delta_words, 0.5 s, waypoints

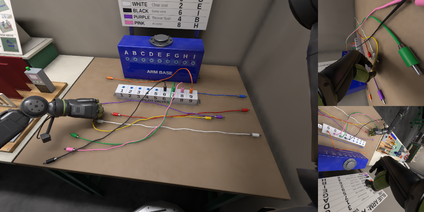R 74 30 549, -10 60 80, -68 54 -49, 15, tips 15 26 124, 15 68 125, 6 44 74, -10 40 66, -21 39 60. L -258 484 397, 12 70 70, -99 -1 17, 1, tips 16 -35 124, 17 -57 126, 7 -45 63, -10 -42 56, -22 -41 51. Base. Head -8 49. Camera 504, 0 75 66, 100 0 0

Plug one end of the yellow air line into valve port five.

R up 1 near 1 close 1t500500500i500499500m500500500r500500500l500500500 L right 14 up 34 near 27 tipnear 9 ccw 7 tipright 5 close 1t503486496i501512496m500500500r500499500l500500500 B500500500
